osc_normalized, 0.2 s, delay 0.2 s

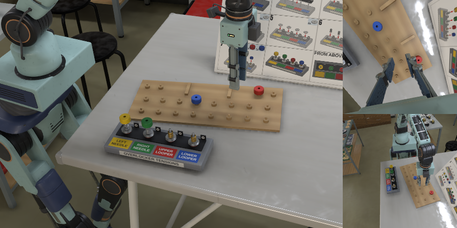R 599 127 97, -1 -1 -100, 1 100 -1, 35. Base. Camera 1003 -885 870, -40 66 -63, 88 46 -8

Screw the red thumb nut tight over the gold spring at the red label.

[0.074, 0.110, -0.049, 0.003, 0.002, 0.330, 0.49, 0.000, 0.000, 0.000]
